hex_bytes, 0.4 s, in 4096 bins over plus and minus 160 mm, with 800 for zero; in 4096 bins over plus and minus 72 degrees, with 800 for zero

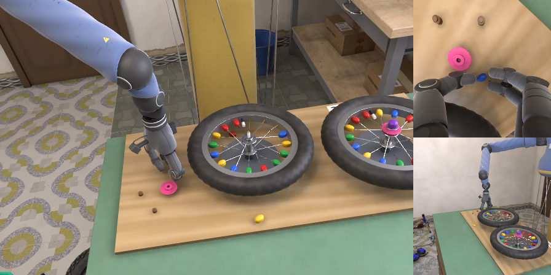R -194 756 708, 1 100 0, -57 0 82, 22, tips 0 -23 158, 15 21 160, -15 21 160. Camera 789, -8 67 74, 99 11 0

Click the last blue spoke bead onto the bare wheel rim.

7FE7FE887800800800DC2800800800800800800800800800
